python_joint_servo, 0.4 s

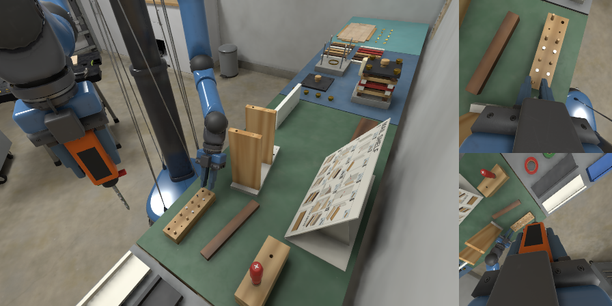R joints -8 72 41 0 -113 0, 739 -124 1284, 1 0 -100, 14 -99 0, 46. L joints -9 4 81 21 -59 -46, 542 74 887, 39 -37 -84, -74 -67 -5, 20. Torso joints 832. Base. Camera 1080 3 1557, -68 21 -70, 35 93 -7
right.servo_j([-0.137, 1.255, 0.717, 0.004, -1.965, -0.003])
right.gripper.move(0.046)
left.servo_j([-0.156, 0.078, 1.414, 0.363, -1.037, -0.801])
left.gripper.move(0.020)
torso.move(0.832)
base.move(0.000, 0.000, 0.000)

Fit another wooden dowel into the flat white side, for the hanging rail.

right.servo_j([-0.138, 1.253, 0.726, 0.004, -1.972, -0.002])
right.gripper.move(0.037)
left.servo_j([-0.138, 0.096, 1.375, 0.423, -1.008, -0.790])
